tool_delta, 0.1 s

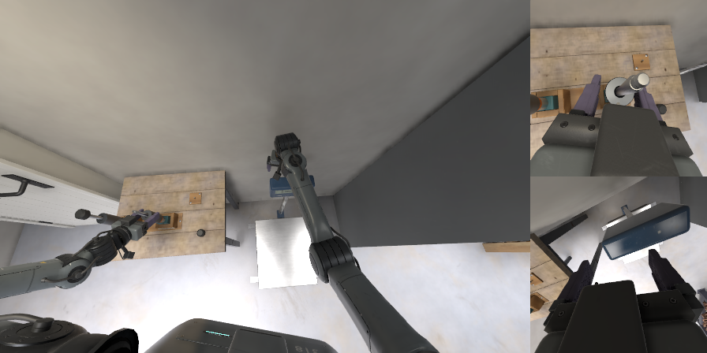R 71 763 330, 0 100 0, 99 0 -15, 94. L -471 779 137, 13 74 66, 98 0 -19, 57. Base. Camera 967, 0 93 36, 100 0 0

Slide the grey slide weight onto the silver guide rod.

R500500499 L499500500500500500502 B500500500
